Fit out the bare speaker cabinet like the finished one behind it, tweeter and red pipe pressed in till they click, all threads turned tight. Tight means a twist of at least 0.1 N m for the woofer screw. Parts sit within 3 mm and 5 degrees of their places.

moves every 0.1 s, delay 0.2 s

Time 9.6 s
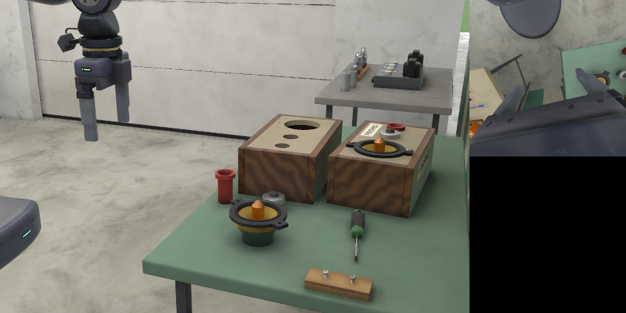C519 R444566478500600500525500597110e362485487

hold
B501502500
B504509500
R500500500 B509518500
B513526500
B517534500
B520541499
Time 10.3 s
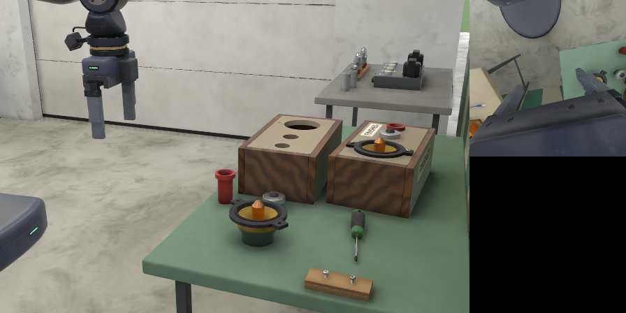C519 R448566483500600500525500597110e365485491

B523547499
B526552500
B529556500
B529558500
B530561499
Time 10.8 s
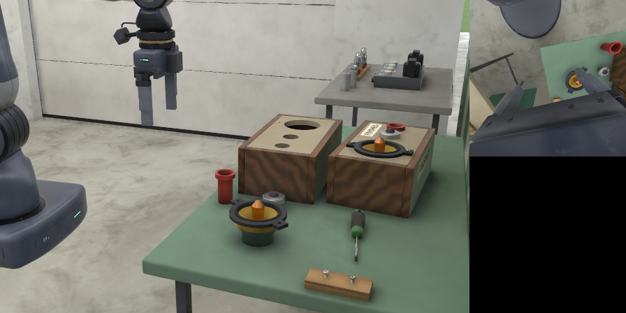C519 R466566504500600500525500597110e382485510

B530561499
B530560500
B528557500
B527554499
B524548499
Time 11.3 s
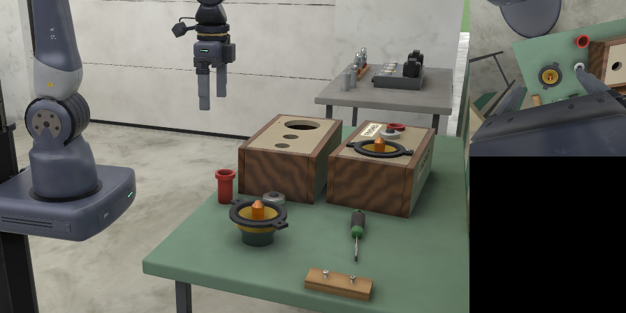C519 R490566532500600500525500597110e406485538

B521543500
B518536500
B515528500
B511520500
B506512500
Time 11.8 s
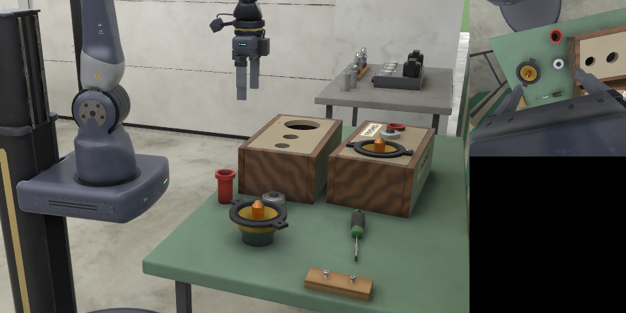C519 R508566552500600500526500597110e425485560

hold
hold
hold
hold
R502507500500496500462
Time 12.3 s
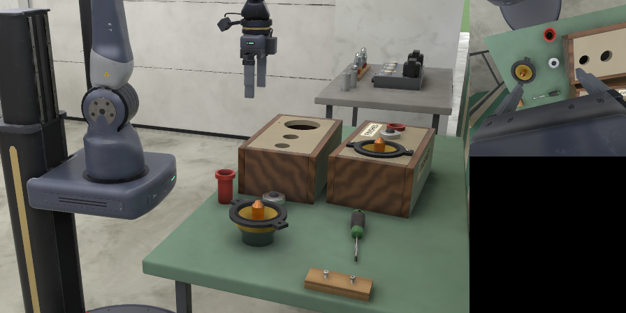C519 R511566555500600500526500597110e430485565

R504515500500491500500
R505521500500486500500
R505524500500484500500
R505525501500483500500
R505523501500482500500
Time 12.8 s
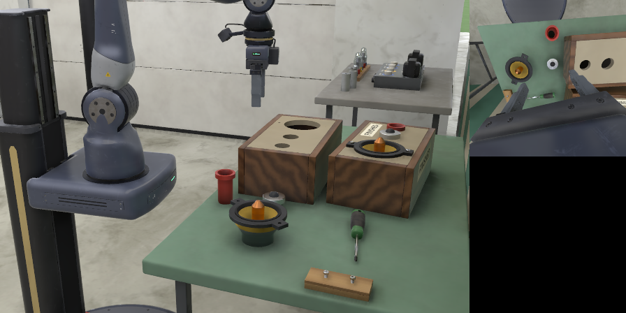C519 R513573556500600500510500599082e433485564

R504522500500482499500
R504522500500483499500
R504521500500483500500
R504521500500483500500
R504520500500482500500
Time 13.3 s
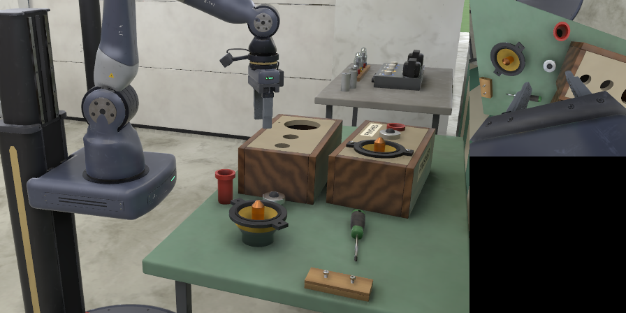C519 R516586556500600500477500597072e441486564

R503520500500483500500
R503520500500483500500
R504520500500482500500
R504520500500483499500
R504520500500483499500
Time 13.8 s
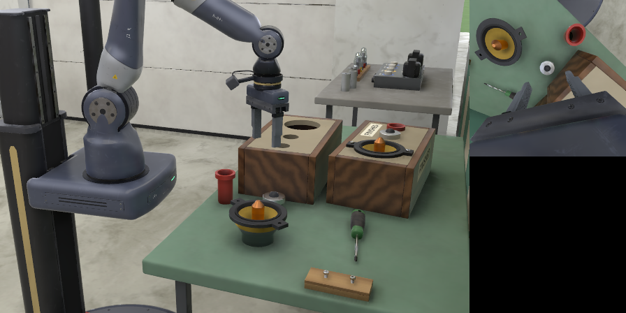C519 R518599557500600499443500582072e451489563

R503521500500483500500
R503522500500483500500
R504522500500482500500
R504523501500482500500
R504524501501483500500
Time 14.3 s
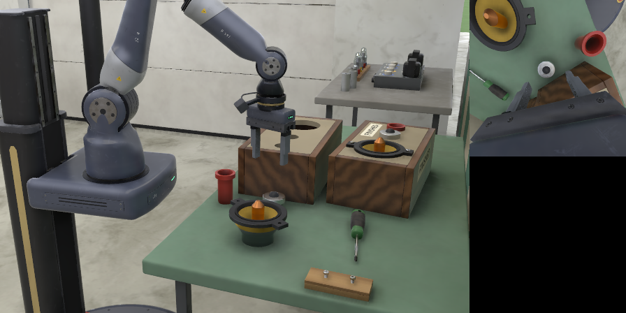C519 R520610557500600500421500561072e459491562

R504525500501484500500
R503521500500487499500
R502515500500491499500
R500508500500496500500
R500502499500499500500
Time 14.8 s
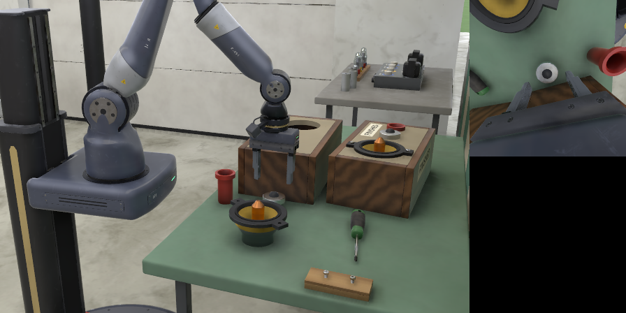C519 R523623557500600500407500536072e469497562

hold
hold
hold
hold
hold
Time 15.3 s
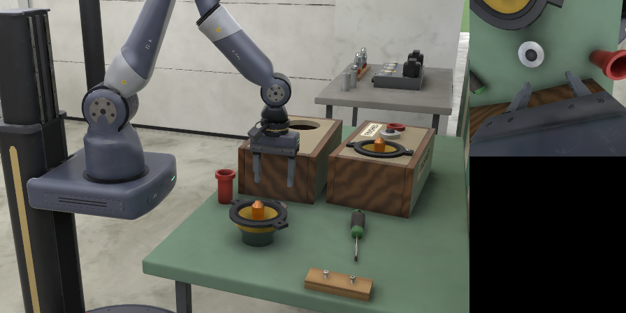C519 R523624557500600500406500534072e471498561

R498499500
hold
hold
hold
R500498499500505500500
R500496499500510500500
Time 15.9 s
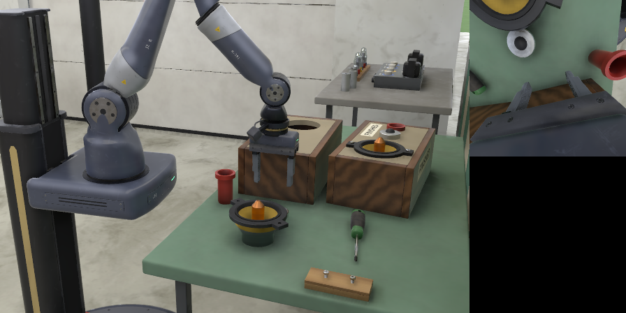C519 R523624557500600500406500534072e471498561

R499496498500514500500
R499496497500517500500
R499496497500518500500
R499496497500518500500
R499496496500518500500
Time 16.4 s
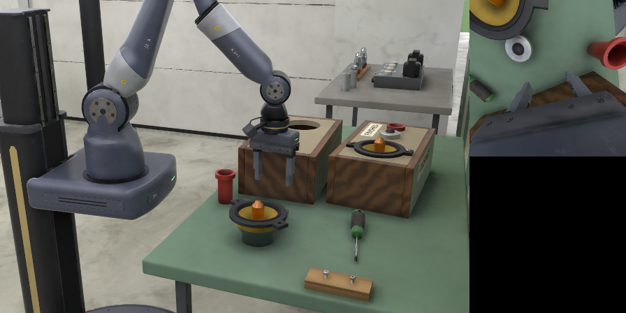C519 R523622556500600500415500552072e470497561

R500497496500518500500
R500497496500518500500
R499498496500518500500
R499498496500519500500
R499498496500518500500
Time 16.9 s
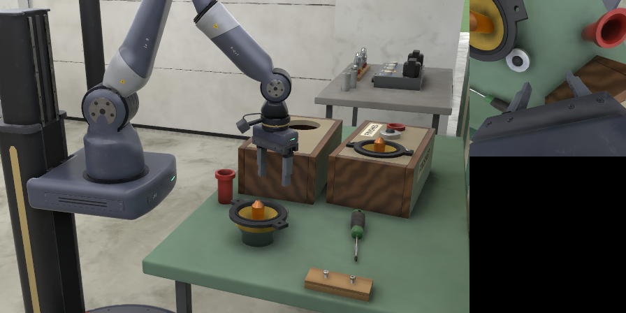C519 R523621555500600500438500578072e469496561

R500498496500518500500
R500498496500518500500
R499499496500518500500
R499499496500518500500
R500499496500518500500
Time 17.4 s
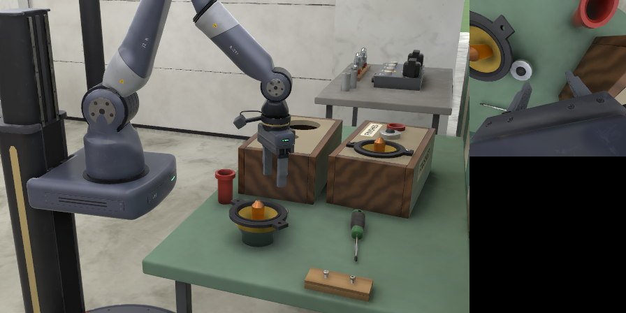C519 R523620553500600500469500595072e468496560

R500499497500518500500
R499499497500518500500
R499499496500518500500
R500499496500518500500
R500499496500518499500
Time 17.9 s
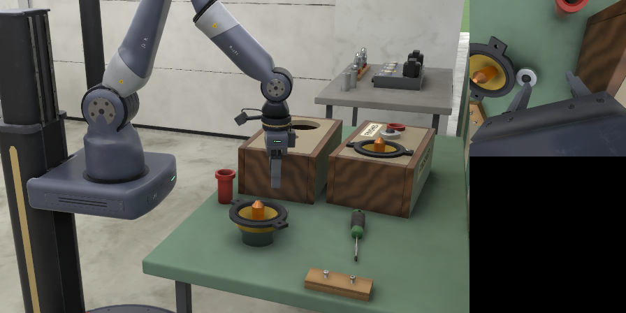C519 R523620551500600500504500600072e468496559

R499499496500518499500
R499499496500518500500
R500499496500518500500
R500500496500518500500
R499500496500518500500
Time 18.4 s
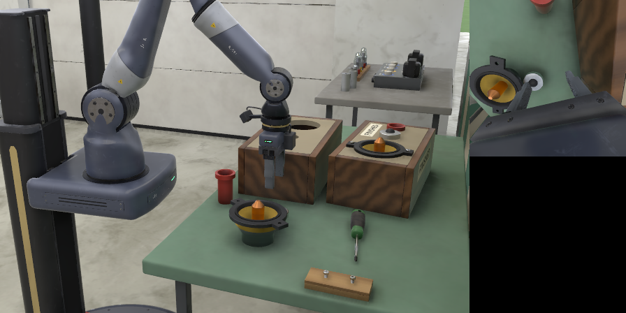C519 R523619549500600500538500592072e468496558

R499500496500518500500
R499499496500518500500
R500499496500518500500
R500500496500518500500
R499500497500518500500
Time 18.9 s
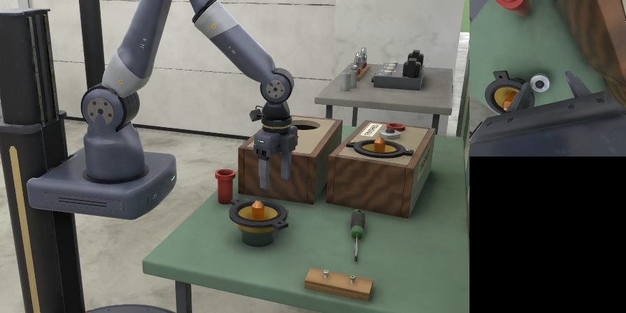C519 R523619547500600500568500574072e468496557

R499500497500518500500
R499500496500518500500
R499500496500518500500
R499500496500518500500
R500501496500518500500
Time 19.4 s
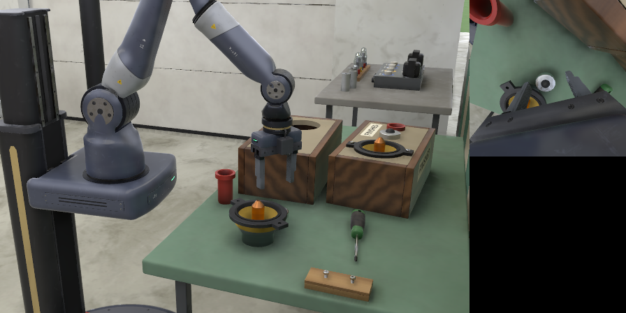C519 R523619545500600500589500546072e468497556

R500501496500518500500
R499501495500519500500
R499501495500518500500
R500501496500518500500
R500501496500518500500
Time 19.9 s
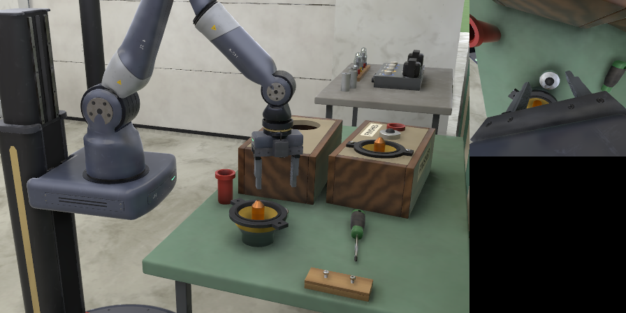C519 R523620542500600500599500512072e469497555

R499501496500518500500
R499501495500518499500
R500503493500517499500
R500506492500515500500
R500512491500510500500
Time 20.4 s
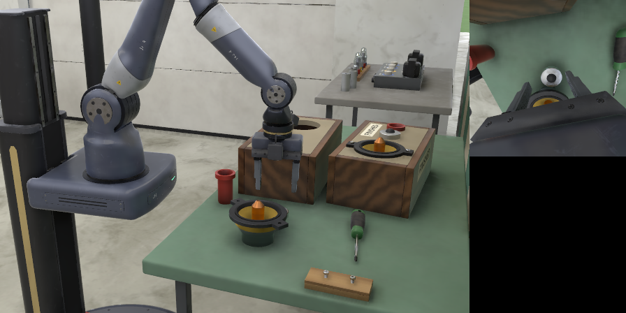C519 R523621540500600500597500474072e470498553

R499517491
R499513493
hold
hold
hold
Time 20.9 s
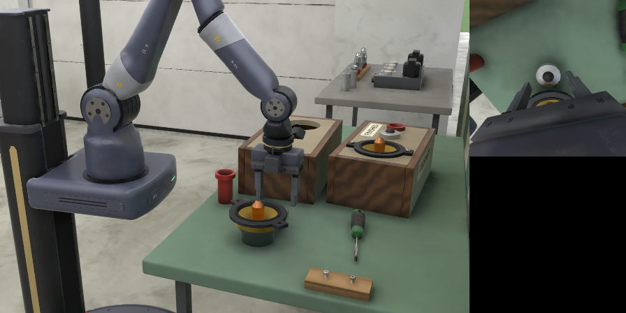C519 R523627536500600500593500462072e474501550

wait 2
R500502500
R500504500
R500505500
R499505500
R499505500
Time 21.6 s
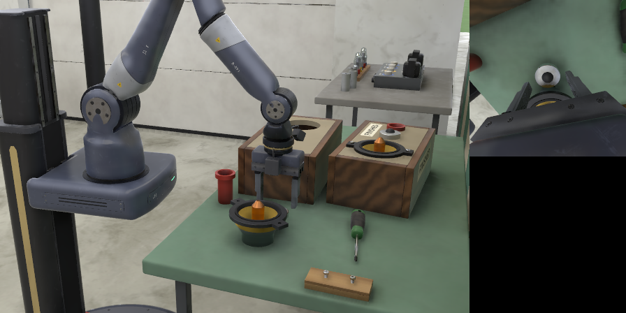C519 R524628536500600500593500463072e475501550

R499505500
R499505500
R500505500
R500505500
R499505500
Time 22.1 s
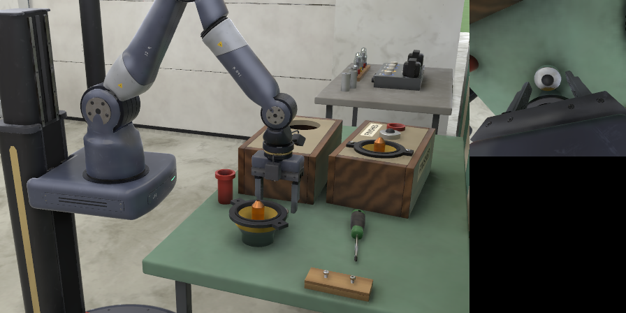C519 R523631536500600500593500463072e477503550

R499505500
hold
hold
hold
R499500500500500500460
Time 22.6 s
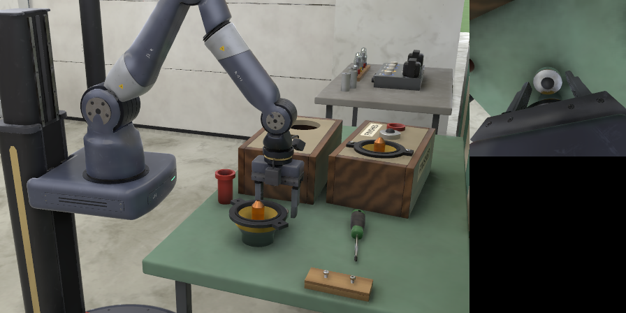C519 R524634536500600500593500463072e479504549

R499500500500500500460
R499500500500500500460
R500499500500500500460
R500499500500500500490
R499499500500500500490
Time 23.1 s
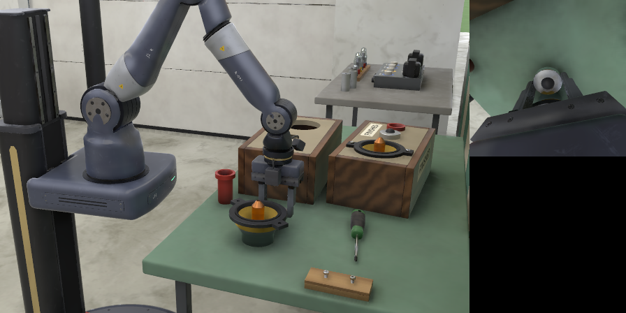C519 R523634536500600500593500463054e479504549

R499493501500499500490
R500480505
R502467512500498500500
R504459521500497500500
R505455529500496500500
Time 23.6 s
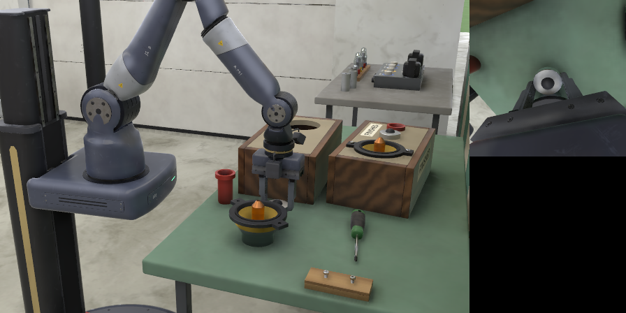C519 R524629538500600500593500464054e476502551

R505456533500496500500
R506457535500496500500
R507459536500496500500
R507460538501496500500
R507461539501496500500
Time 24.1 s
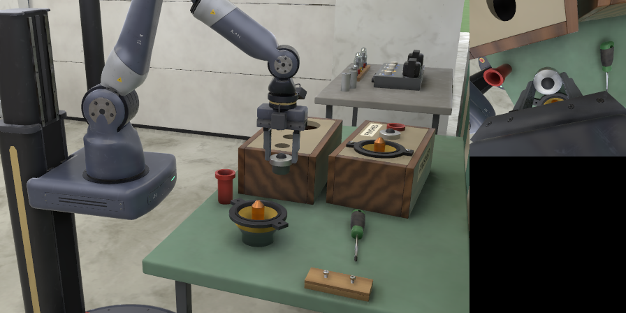C519 R527605555500600499596500471054e462493561

R508463540500495500500
R508466541500495500500
R508469543501496500500
R509473547501496500500
R509484549500495500500
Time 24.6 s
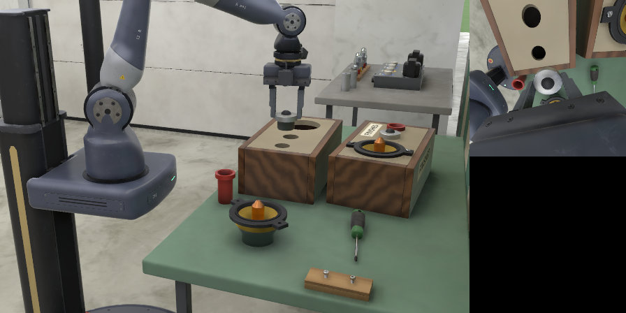C519 R532585577500600499598500479054e455490568

R509500548500495500500
R508517542501496500500
R506535529501497500500
R504542516501497500500
R501536506
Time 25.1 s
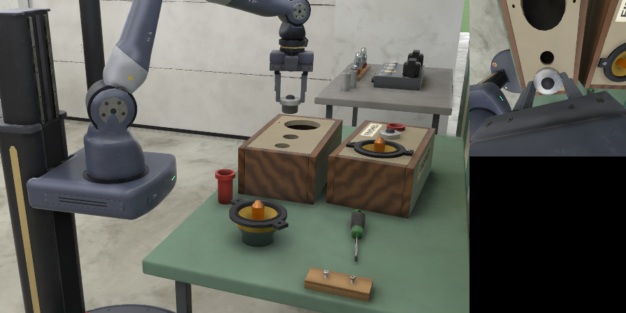C519 R536585603500600499599500487054e461493577

R499523501500499499500
R499509499500499499500
hold
R499499499
hold
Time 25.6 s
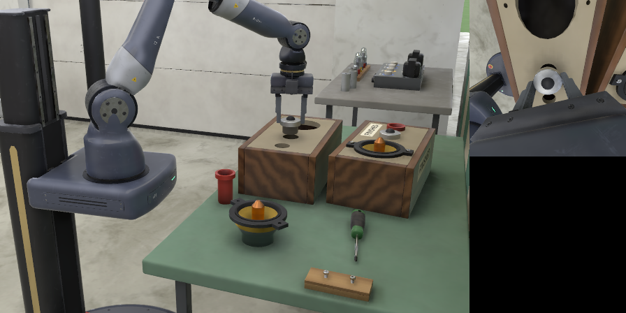C519 R537599606500600500600500490054e468497581

R499500499
R500502500
R501504500
R501504500
R500504500
R499504500
R499504499
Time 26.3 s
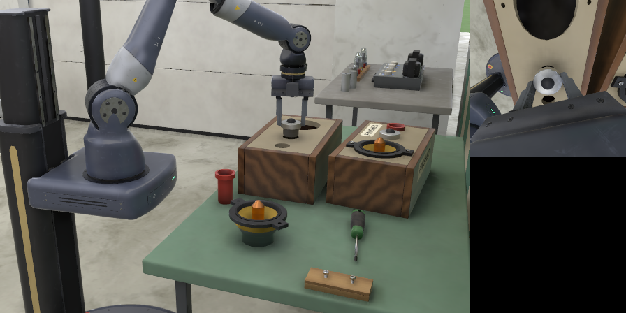C519 R538601606500600500600500490054e469498581

hold
R499500499
hold
hold
R499503499
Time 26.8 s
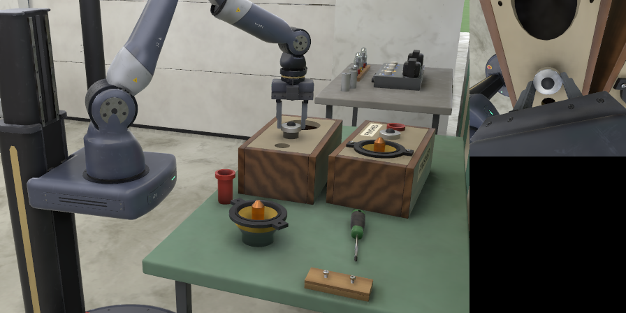C519 R538603606500600500600500490054e470499582

R499507499
R499509499
R500508499
R499507499
R499507499
R499508500
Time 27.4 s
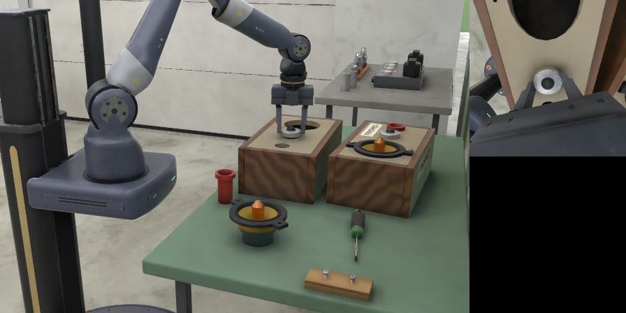C519 R538607606500600500600500490054e472500582

R499511500
R499513500
R499514500
R499515500
hold
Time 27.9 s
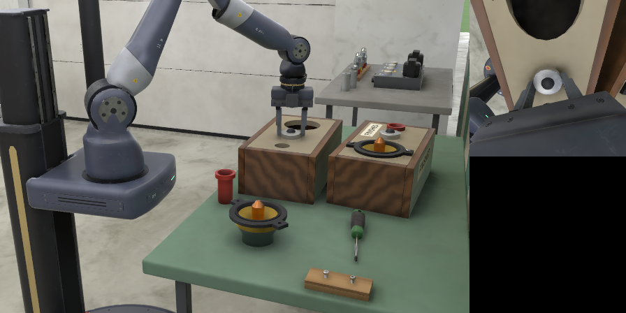C519 R538608606500600500600500490054e472500583

hold
R499510500
R499505500
R499501500
R499498500
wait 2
R499498500500500500516
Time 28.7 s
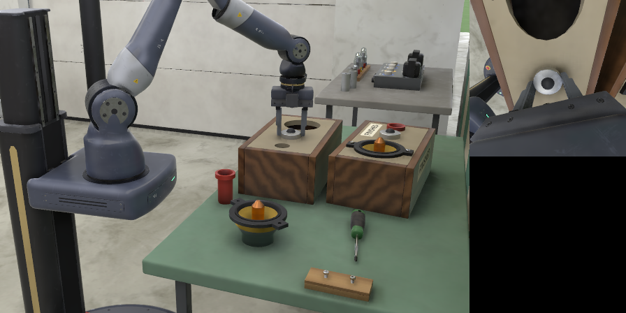C519 R538608606500600500600500490054e472500583

hold
hold
hold
hold
hold
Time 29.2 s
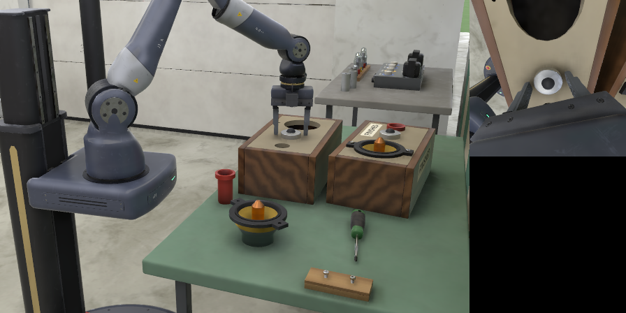C519 R538607606500600499600500490070e472500583

R499499499
R499498499
R499492499
R499481499
R492474493
R479473483500499500500
R468479474
R462488470500499500500
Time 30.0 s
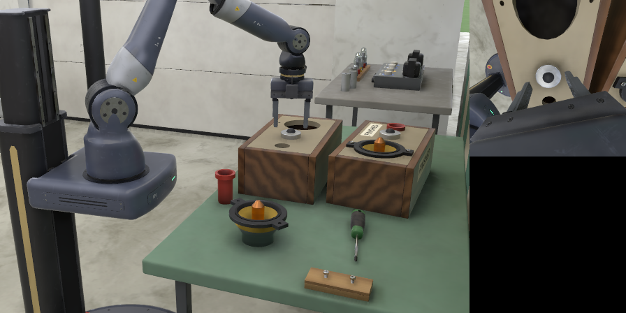C519 R536600605500600499600500490070e468497581

R460497468500498500500
R460503468
R460507468500499501500
R461511468500499501500
R463516470500498500500
